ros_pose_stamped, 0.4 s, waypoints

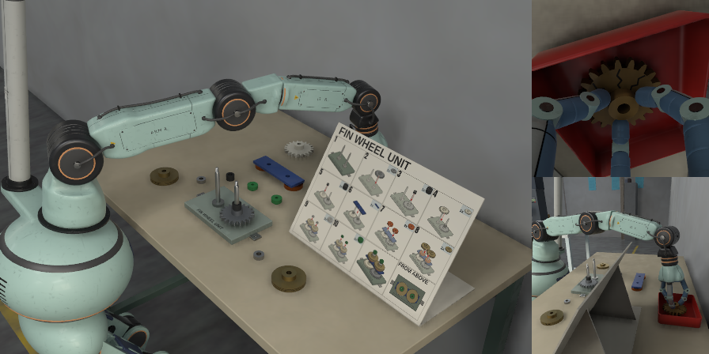R 686 -275 884, 17 -12 -98, 72 -66 21, 29, tips 0 -20 146, 21 13 147, -20 12 147. Base. Camera -530 -1317 1883, 53 66 -54, 78 -62 1
pose: {position: {x: 0.6859, y: -0.2746, z: 0.8838}, orientation: {x: 0.909, y: 0.403, z: 0.052, w: 0.090}}
gripper: {position: 0.0291}
thumb: {thumb_x: 0.0000, thumb_y: -0.0195, thumb_z: 0.1457}
index: {index_x: 0.0205, index_y: 0.0131, index_z: 0.1465}
middle: {middle_x: -0.0204, middle_y: 0.0121, middle_z: 0.1468}
base: {forward: 0.0000, left: 0.0000, turn_left: 0.000}

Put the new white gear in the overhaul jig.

pose: {position: {x: 0.6859, y: -0.2633, z: 0.9238}, orientation: {x: 0.899, y: 0.428, z: 0.048, w: 0.084}}
gripper: {position: 0.0502}
thumb: {thumb_x: 0.0000, thumb_y: -0.0335, thumb_z: 0.1467}
index: {index_x: 0.0282, index_y: 0.0169, index_z: 0.1463}
middle: {middle_x: -0.0289, middle_y: 0.0169, middle_z: 0.1465}
base: {forward: 0.0000, left: 0.0001, turn_left: 0.000}
